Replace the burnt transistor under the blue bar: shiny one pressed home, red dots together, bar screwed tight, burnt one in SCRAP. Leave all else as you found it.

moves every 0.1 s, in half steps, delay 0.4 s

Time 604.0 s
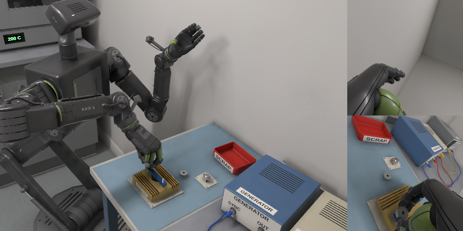C530 R487666459499600500598501481017t516531624i524563625m505562624r490541561l479539555e402609416 L510586530503467406433570474096t515512623i521394624m504394625r487393622l472396602e486694586

R502496499502418499500e515554490
R501496497500414500500r499501498l500501499e535568493
R499500498501408502500
R500500500501400502500
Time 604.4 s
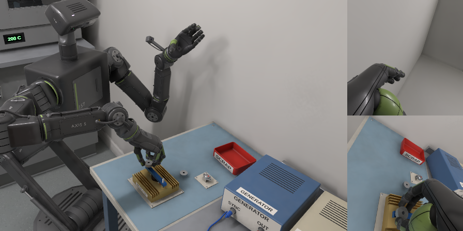C530 R487666459499600499594501533017t516531624i524563625m505562624r490541558l479540553e398613414 L510586530503467406433570474096t515512623i521394624m504394625r487393622l472396602e486694586

R500498500501392502500
R500498500501394502500
R501498502501402502500
R501496502501428502500e567494533
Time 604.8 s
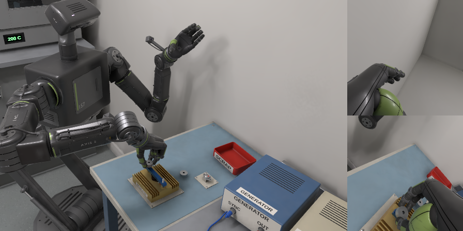C530 R487666459500600499555501584017t516531623i524563625m505563625r490542556l478541551e404624413 L510586530503467406433570474096t515512623i521394624m504394625r487393622l472396602e486694586

R498496501500456500500
R498494501500480500500
R498494501
R498492501499498503500t501522491m500488495r500501499l500501499
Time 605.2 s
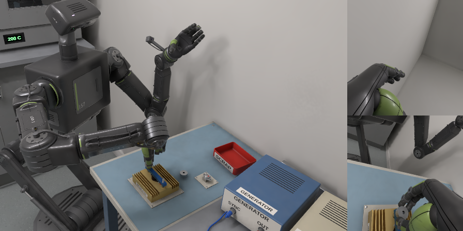C530 R487666459500600500480500598017t515532623i524563625m505563625r490542556l478541551e424627420 L510586530503467406433570474096t515512623i521394624m504394625r487393622l472396602e486694586

R499492503
R499494503
hold
hold
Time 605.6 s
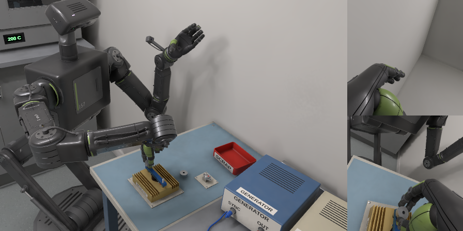C530 R487665459500600500471500596017t515532623i524563625m505564625r490542556l478541551e426627422 L510586530503467406433570474096t515512623i521394624m504394625r487393622l472396602e486694586

R500480500
R503466505499504498500
R520474521499518498500e508482507
R539496541500536500500e512488510
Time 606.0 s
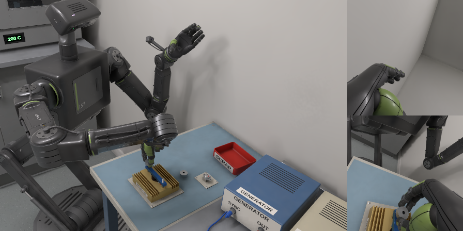C530 R487665459500600500471500596017t514531623i524563625m505563625r490543555l478542550e426626422 L510586530503467406433570474096t515512623i521394624m504394625r487393622l472396602e486694586

R557512558500552500500
R566524567500560500500
R563538564502560499500
R554550556501552497500
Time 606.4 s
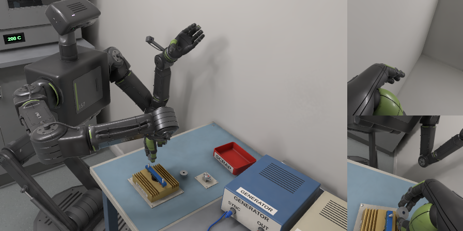C530 R492661463500600500484500599017t514531623i524563625m505564625r490543555l478542550e428623423 L510586530503467406433570474096t515512623i521394624m504394625r487393622l472396602e486694586

R532560535499532498500e513516507
R512562514499512498500e505518502
R501548502
R498532501t502517494i498490496m500491496
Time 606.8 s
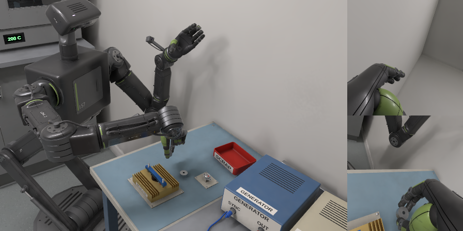C530 R505669476500600500526500597017t514531623i524563625m505564625r490543555l478542550e432626426 L510586531503467406433570473096t515512623i521394624m504394625r487393622l472396602e486694586

Rt501506499i499497499m500497499
R498502501t500499500i500501500m500501500
Rt500497500i500503500m500503500
Rt500496499i500505500m500505500
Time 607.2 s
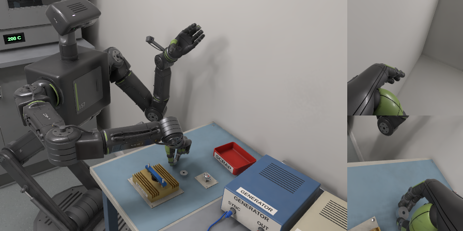C530 R507679478500600499531501595017t514531623i524563625m505564625r490543555l478542550e433628426 L510586531503467406433570474096t515512623i521394624m504394625r487393622l472396602e486694586

Rt501493500i500509500m500508500r500498504l501498504
Ri500507500m501506500r500499504l500499503
Rt501496501i500504500r500498507l501498506
Rm501500500r500499504l500499503
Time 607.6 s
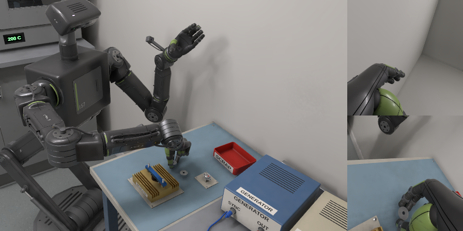C530 R507680478500600499531501595023t514528623i524566625m505566625r490543555l478542550e433630426 L510586531503467406433570474096t515512623i521394624m504394625r487393622l472396602e486694586

Rr500500502l501498503
Rr500500502l501499503
Rr500500502
hold
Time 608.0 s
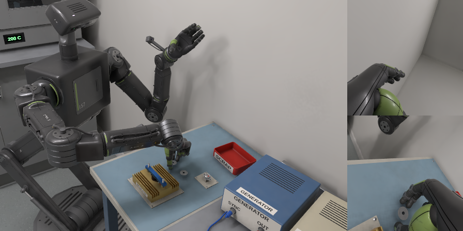C530 R507680478500600499531500595035t515522624i524572625m506572625r490541562l478540556e433630426 L510586531503467406433570474096t515512623i521394624m504394625r487393622l472396602e486694586

Rr500500502l500500501
Rr500500502
R498496501
R498478501
R496458497500502500500t500504500i500496500m500497500
R487440480499514494500t501507499i500497500l500501500
R473430457498528488500t500503500i500497500
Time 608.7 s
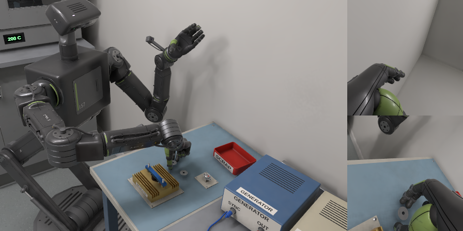C530 R507680478500600499531500595035t515522624i524572625m507572625r490540565l479538559e433630426 L510586531503467406433570474096t515512623i521394624m504394625r487393622l472396602e486694586

R462432436498542483500t501508498i500496499m500496499r500500499e408462453
R456446424498550483500t500498500i500501500m500501500r500499500e396468455
R458472418502554499500t501508498i499496499m500496499r500500499l501500499e408482467
R460498419507552514500t499496501i500502501m500501501r500500501l501500501e435496480
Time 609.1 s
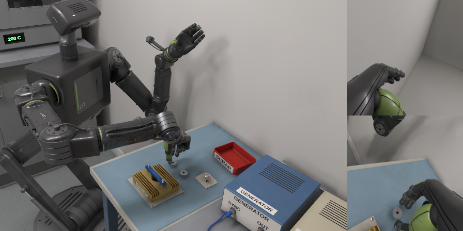C530 R505669473504600498540500592027t515527624i524569625m506569625r490541566l478539559e426625422 L511586531503467406433570473096t515512623i521394624m504394625r487393622l472396602e486694586

R472516438508540516500t500505500i500497500m500497500r500500499l501500499e455500487
R482526462506526511500t499495502i501502501m500502501r500500501l500500501e473508491
R491530482503512505500e488514495
R495530496e496512497
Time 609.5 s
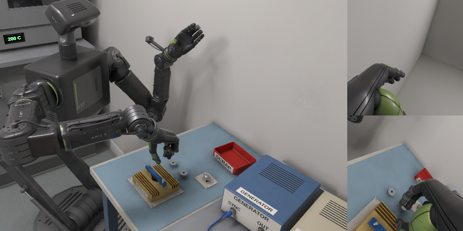C530 R497662458507600497568497573022t516530623i523567625m506567624r490540565l479539559e410620415 L510586530503467406433570474096t515512623i521394624m504394625r487393622l472396602e486694586

R498520501
Rt500499500
R499498503
hold
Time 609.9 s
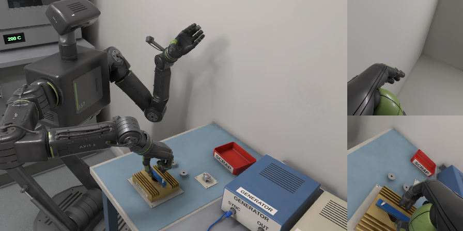C530 R493668450500600500580500560026t515527624i524568625m507568625r490540566l479539560e403622413 L510586530503467406433570474096t515512623i521394624m504394625r487393622l472396602e486694586

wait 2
Rt500506500i500494500m500495500
R497498504
Ri500494500m500495500
R498498501500502500500t500505500i500494500m500495500
Rt500505500i500494500m500495500
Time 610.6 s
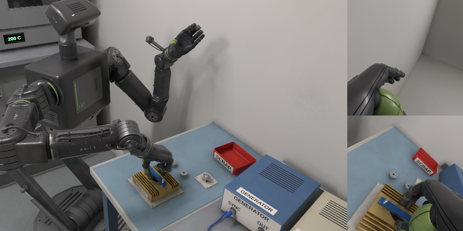C530 R493670451500600500579500561026t515526625i524568626m507568625r490540566l479539560e403622413 L510586530503467406433570474096t515512623i521394624m504394625r487393622l472396602e486694586

Ri500494500m500495500
Rt500501499i499498499m500499499
Rt501509497i498495498m500497498r500500498l500500499
R499496503t502518493i498492496m499493496r500500497l500500497
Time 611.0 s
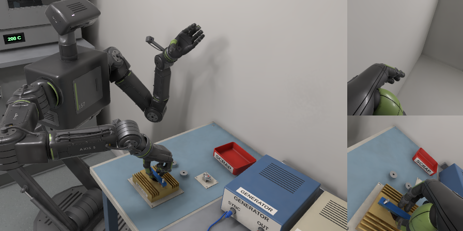C530 R493670451500600500580500560012t515533625i524560626m507561625r490540566l479539560e403622413 L510586530503467406433570474096t515512623i521394624m504394625r487393622l472396602e486694586

R499484503t503523491i498489496m499491496l501500497
R499468503t503521492r500500497
R498460501i498488496m500491496r500500497l501501498
R500460504l501500498
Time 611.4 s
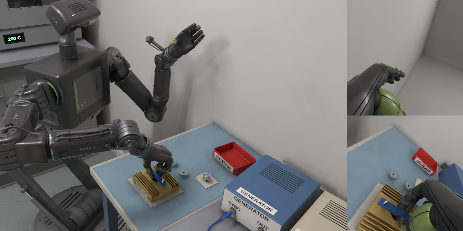C530 R493670451500600500580500560009t515534624i523559626m507559625r490540565l478539559e403622413 L510586530503467406433570474096t515512623i521394624m504394625r487393622l472396602e486694586

R508466516t502520492r500500497l500500498
R521478532m499491496r500500497l500500498
R539492554
R553500572t503520492r500501497l500501498e565484525
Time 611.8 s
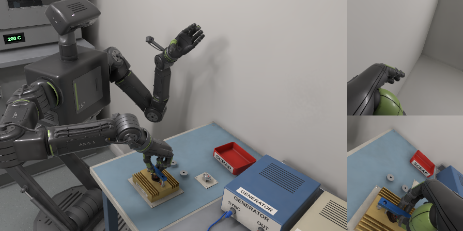C530 R493664451500600500580500560008t515536624i524558626m507559624r490540562l479540556e403621413 L510586530503467406433570474096t515512623i521394624m504394625r487393622l472396602e486694586

R559506582e574480534
R560506586e577484539
R560504586r500501499l500501498e577490544
R557510583e575490549
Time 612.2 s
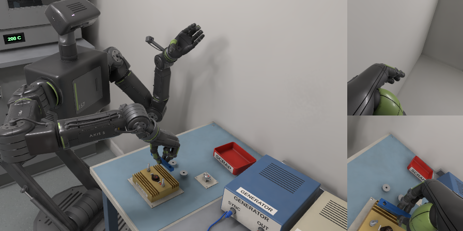C530 R499661459500600500580500560007t514536624i524558625m507559625r490540559l479540554e409618416 L510586530503467406433570474096t515512623i521394624m504394625r487393622l472396602e486694586

R550534571
R539556554r499501499
R520568530
R505564509
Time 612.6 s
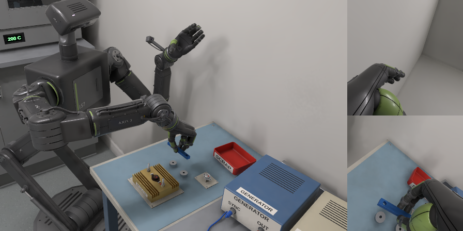C530 R514663479499600500580500560007t515536624i524558626m507559625r490541557l478541551e430614427 L510586530503467406433570473096t515512623i521394624m504394625r487393622l472396602e486694586

R496548500
R496530497t502515495i498491497m499493497r500501500
R497514499t501505498i499497499m500498499r500501500
Rt500499500i500501500m500501500r500499500
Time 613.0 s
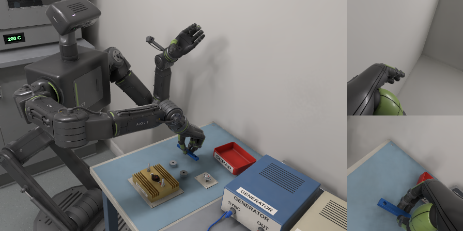C530 R520675487499600500580501560007t515536624i524558626m507559625r490542556l478542551e437618431 L511586531503467406433569473096t515512623i521394624m504394625r487393622l472396602e486694586

Rt500497500i500503500m500503500r500499500
Rt500496500i500505500m500505500
Rt501491500i500510499m500509500r500499504l500499504
Rt501493500i500508499m500506500l500499503
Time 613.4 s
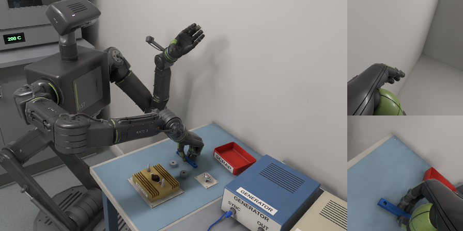C530 R520681487500600500580500560010t514534624i524559626m507560625r490543556l478542551e438622431 L510586531503467406433570473096t515512623i521394624m504394625r487393622l472396602e486694586

Ri500505500r500499507l501498506
Rl500499503
Ri500499501r500500504
Ri500499500r500500502l500500502
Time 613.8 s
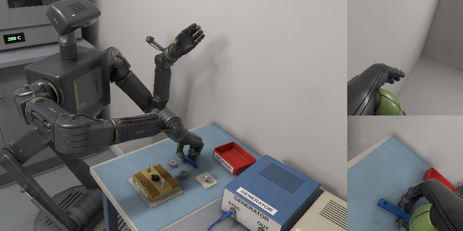C530 R520681487500600500580500560022t515529624i524566625m507566625r490541558l478541552e438622431 L510586531503467406433570473096t515512623i521394624m504394625r487393622l472396602e486694586

Rt500500501r500500502
Rr500500502
Rl501500502
hold
hold
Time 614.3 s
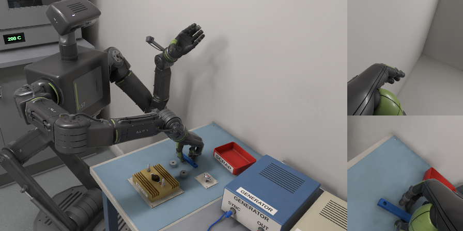C530 R520681487500600500580500560027t515526624i524568625m506568625r490540565l478539558e438622431 L510586531503467406433570473096t515512623i521394624m504394625r487393622l472396602e486694586

R498478501e499484503
R498456501
R498448501
R497454499
R497472499
hold
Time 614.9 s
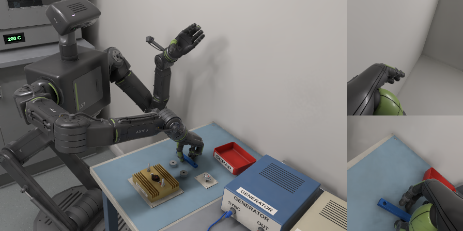C530 R520678486500600500580500560027t515526625i524568625m506568625r490540566l479539559e437620431 L510586530503467406433570474096t515512623i521394624m504394625r487393622l472396602e486694586

hold
hold
R498498501t500496501i500506502m499496498
Rt500485502i498518503m499484487
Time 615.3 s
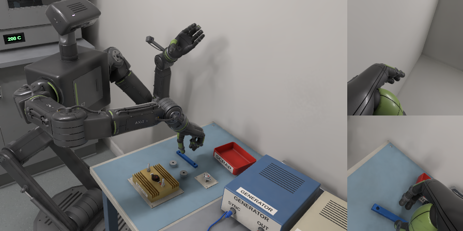C530 R520671486500600500580500560027t515526625i524568625m506568625r490540566l479539559e437617431 L510586531503467406433570473096t515512623i521394624m504394625r487393622l472396602e486694586

Rt500472500i495530500m499478470
Rt500468498i495531497m500481459
Rt500475497i494521496m501491465
Ri495510497m501497483
Rm501498493
